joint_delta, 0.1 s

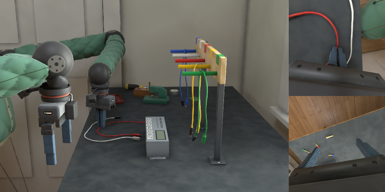R joints 143 84 -126 112 -79 104 -152, 592 -583 174, 0 0 -100, 0 100 0, 110. L joints 100 33 -98 125 -85 83 -21, 571 4 12, 0 -1 -100, -93 38 0, 2. Torso joints 455. Camera 856 -1351 528, -8 96 -28, 100 8 -1

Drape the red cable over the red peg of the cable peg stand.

L501500501499502501499498
